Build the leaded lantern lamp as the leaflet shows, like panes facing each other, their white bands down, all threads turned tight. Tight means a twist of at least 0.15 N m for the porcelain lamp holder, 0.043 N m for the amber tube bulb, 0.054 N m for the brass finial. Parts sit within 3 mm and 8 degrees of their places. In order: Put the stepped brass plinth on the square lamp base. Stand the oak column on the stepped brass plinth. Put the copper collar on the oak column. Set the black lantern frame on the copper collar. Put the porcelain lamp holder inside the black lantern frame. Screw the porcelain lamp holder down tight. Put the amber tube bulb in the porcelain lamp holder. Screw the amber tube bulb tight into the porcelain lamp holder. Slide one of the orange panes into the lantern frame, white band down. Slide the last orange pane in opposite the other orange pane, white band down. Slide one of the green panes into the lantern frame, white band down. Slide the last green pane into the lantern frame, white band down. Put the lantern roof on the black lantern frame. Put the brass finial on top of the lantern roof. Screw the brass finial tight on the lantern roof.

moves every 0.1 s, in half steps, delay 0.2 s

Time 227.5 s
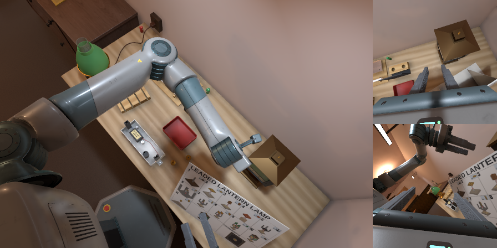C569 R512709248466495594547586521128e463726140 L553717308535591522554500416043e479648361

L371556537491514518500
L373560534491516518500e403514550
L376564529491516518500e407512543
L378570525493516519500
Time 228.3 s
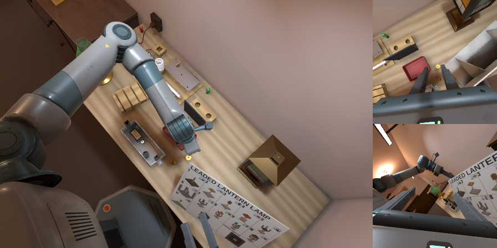C569 R511709248466496594547586521128e463727140 L511739319519598508538500407043e447654379

L436612455494516520500
L451612446496516518500
L466598448496514514500
L475576456498510511500
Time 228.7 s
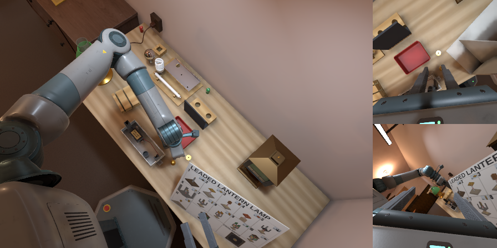C569 R511709248466496594547586521128e463726140 L496756316508600502529500404043e442662378

L486544473499506506500
L492520486
hold
hold
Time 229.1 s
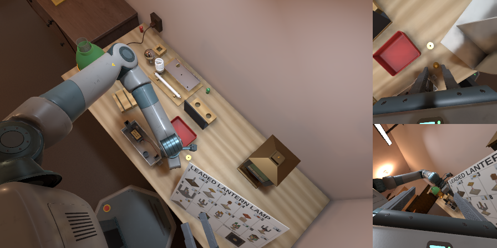C569 R512709248466496594547586521128e463726140 L492771309500600500522500402043e446672373

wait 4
L501498498
hold
hold
hold
L498520499
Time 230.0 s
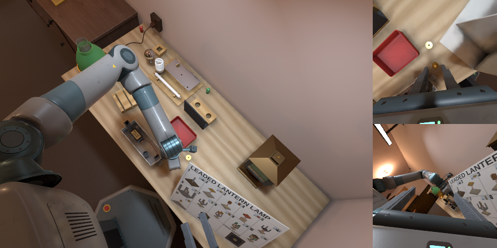C569 R511709248466495594547586521128e463726140 L492772308500600500522500402043e446672372

L497542498e505516489
L497556498
L498554499
L498546499
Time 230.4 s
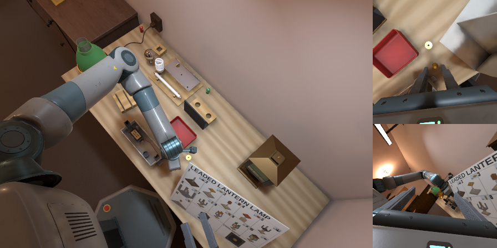C569 R511709248466496594547586521128e463726140 L491776308500600500522500402043e447674371

L498534499
L498520499
hold
L498502499
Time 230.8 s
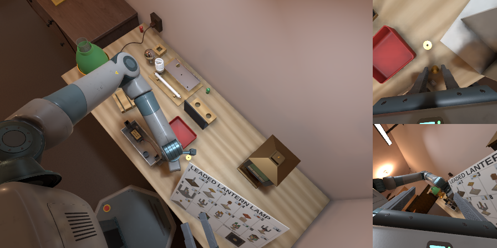C569 R512709248466496594547586521128e463726140 L491784308500600500522500402043e447677369

L498500499500500500478
hold
hold
hold
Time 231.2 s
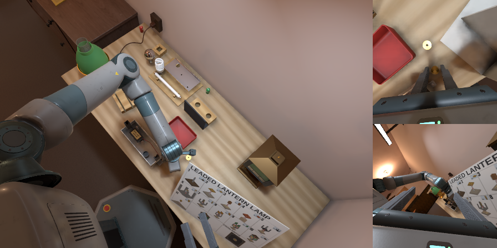C569 R511709248466496594547586521128e463726140 L491784308500600500522500402025e447678368

hold
L498498499500500500496
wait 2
L498470499
L498438499
L500402500e504450528
L500378500e506438532
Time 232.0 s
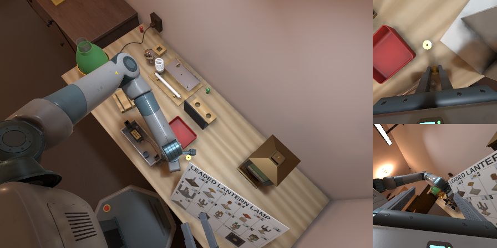C569 R512709248466495594547586521128e463726140 L491782308500600500522500402024e447678369

L503364502500496500500e509428531
L511360505500492500500e511426528
L533366511499484502500e520428522
L555376518499474502500e526432514
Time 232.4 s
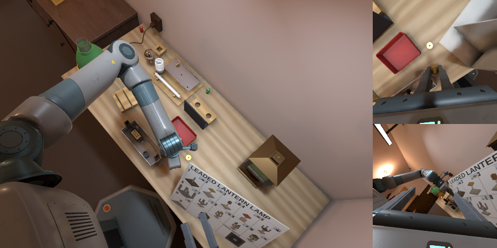C569 R512709248466495594547586521128e463727140 L492762308501600500523500403024e447669374

L578390523499468502500e537440504
L595400522502464501500e550446496
L608412516502464501500e561454486
L616418507500464500500e573458475
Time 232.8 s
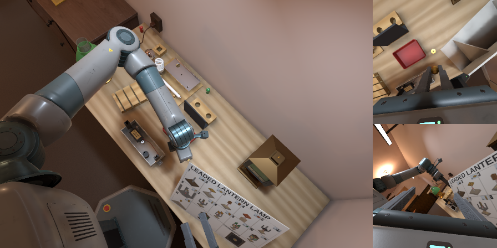C569 R511709248466495594547586521128e463726140 L502742311500600500537500407024e450657377

L621426498500464500500
L625430493501464498500
L626436487501464498500
L627438482501464498500
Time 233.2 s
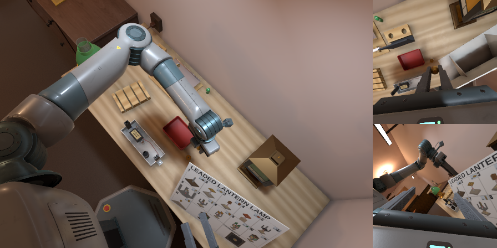C569 R512709248466496594547586521128e463726140 L522728313499600500556500417024e462649374

L628440481501464498500
L629444479501464498500
L630446477501464498500
L631450476501464498500
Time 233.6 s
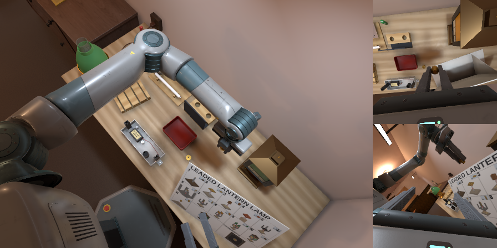C569 R512709248466495594547586521128e463727140 L544718310499600500572501431024e476645365

L631454476501464498500
L632460474502464497500
L632470474502464497500
L629478475502466497500
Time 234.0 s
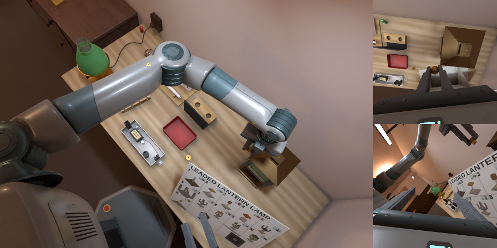C569 R512709248466495594547586521128e463727140 L566710306498600500585501448024e491640351

L612488480502470497500
L588496484502476497500
L555500492502484497500
hold
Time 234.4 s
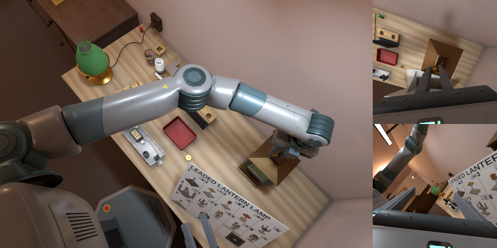C569 R512709248466495594547586521128e463726140 L588707302499600500594501465024e505637330

hold
hold
hold
hold
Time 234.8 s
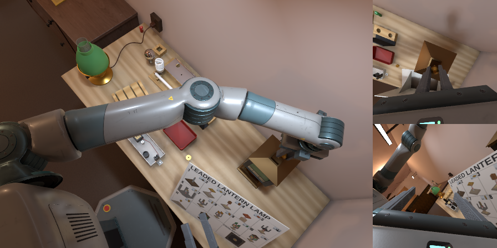C569 R512709248466495594547586521128e463726140 L593707301500600500595500470024e510636320

hold
hold
L493496500
hold
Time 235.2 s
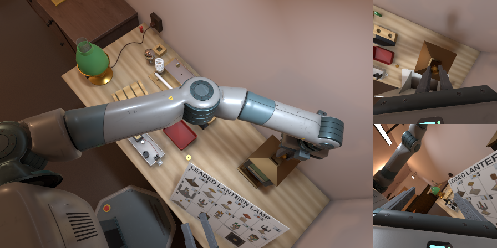C569 R512709248466495594547586521128e463726140 L593707301500600500595500470024e510636320

hold
hold
hold
L497506501
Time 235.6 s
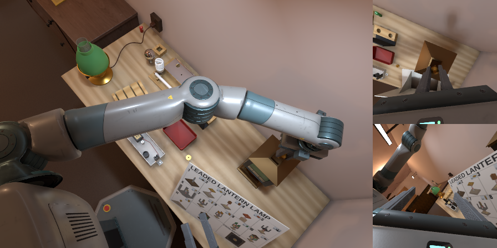C569 R512709248466495594547586521128e463726140 L593707301500600500595500470024e509636321

L497514501
L494520501
L494520501
hold
hold
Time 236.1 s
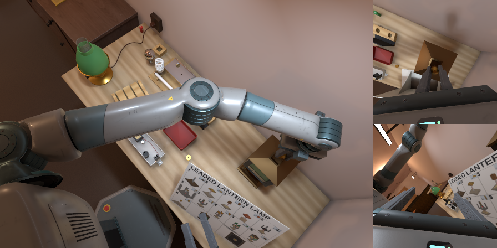C569 R512709248466495594547586521128e463726140 L593709301500600500595500470024e510637320

hold
hold
L496502500
L497504501498508499500
L497504501498546499500
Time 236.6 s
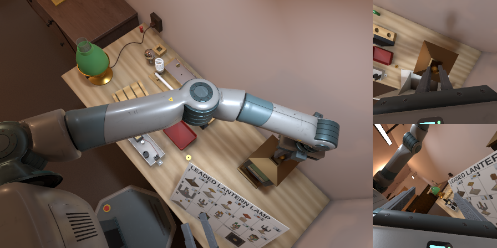C569 R512709248466495594547586521128e463726140 L593711301500600500595500470024e509638320

L497502501500588500500
L497500501500620500500
L497500501500634500500
L497500501500638500500
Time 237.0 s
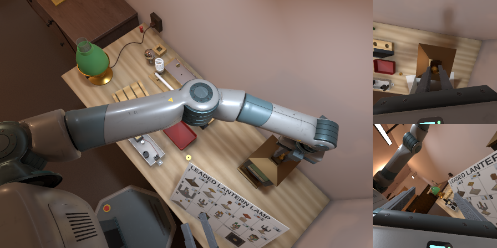C569 R512709248466495594547586521128e463726140 L593712301500600500582500442024e509638320

L497500501500640500500
L496500500500640500500
L496500500500640500500
L496500500500640500500
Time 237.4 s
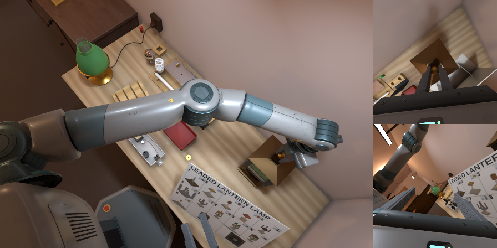C569 R512709248466495594547586521128e463726140 L593712301500600500515500401024e510638320

L496500500500640500500
L496500500500640500500
L496500500500640500500
L496500500500640500500
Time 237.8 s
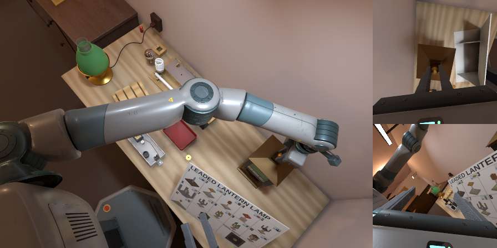C569 R512709248466495594547586521128e463726140 L593712301500600500438500421024e510637320

L496500500500640500500
L496500500500640500500
L494500501500640500500
L494500501500640500500
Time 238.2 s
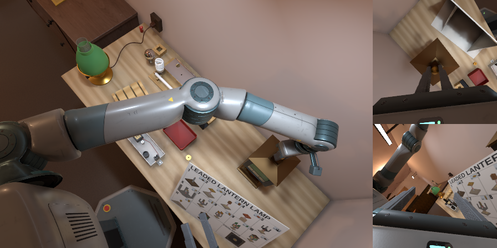C569 R512709248466495594547586521128e463726140 L593712301500600500400500491024e510637320

L494500501500638500500
L494500501500638500500
L494500501500640500500
L494500501500640500500
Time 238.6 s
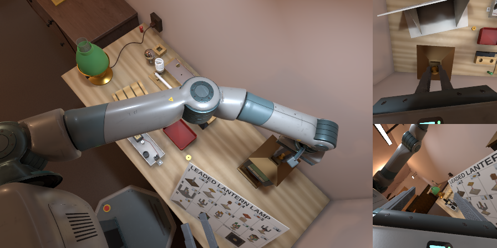C569 R512709248466495594547586521128e463726140 L593712301500600500425500567024e509636320

L494500501500632500500
L494500501500594500500
L494500501500552500500
hold
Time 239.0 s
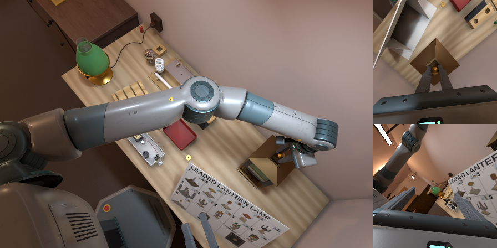C569 R512709248466495594547586521128e463726140 L593712301500600500494500600024e509636321

hold
hold
hold
L494500501500498500511
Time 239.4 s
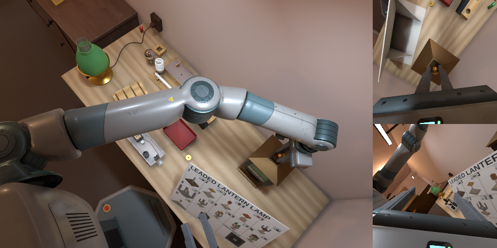C569 R512709248466495594547586521128e463726140 L593712301500600500509500600024e509636321

hold
hold
hold
L497498501500476500500
L497498501500432500500
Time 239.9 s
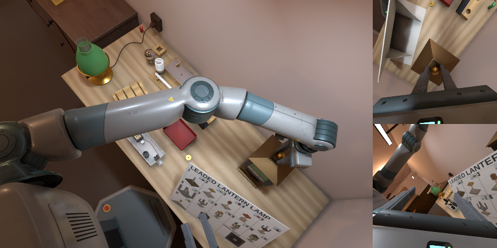C569 R512709248466495594547586521128e463727140 L592713301500600500509500600035e509636321

L496498500500392500500
L496498500500368500500
L494498501500362500500
L496498502500360500500
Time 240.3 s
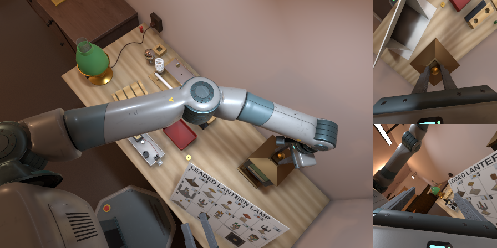C569 R512709248466495594547586521128e463726140 L592713301500600500478500598035e510636320

L497496501500360500500
L497496501500358500500
L496496500500358500500
L496498500501358498500
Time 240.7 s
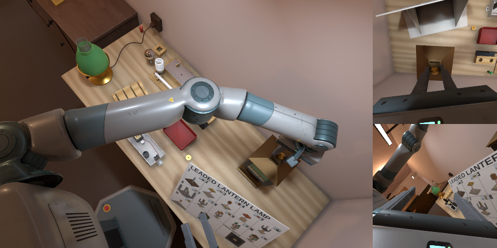C569 R512709248466495594547586521128e463726140 L592713301500600500414500551035e510636320

L496498500501358498500
L497498501501358498500
L497498501498360499500
L497498501498360499500
